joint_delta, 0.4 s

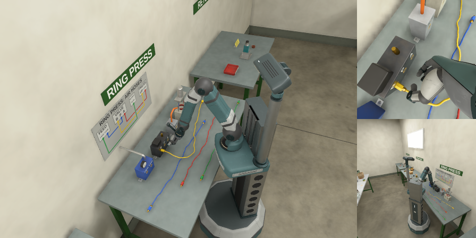R joints 30 24 140 -5 108, 431 -182 77, 68 27 -68, -39 -65 -65, 15, tips 17 26 106, 17 68 107, 7 43 74. Torso joints 661. Base. Camera 478 1004 1473, -8 -71 -70, -98 17 -7

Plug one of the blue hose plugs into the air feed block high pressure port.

R622468517460137499t500501500i500500500m500500500 B500500500
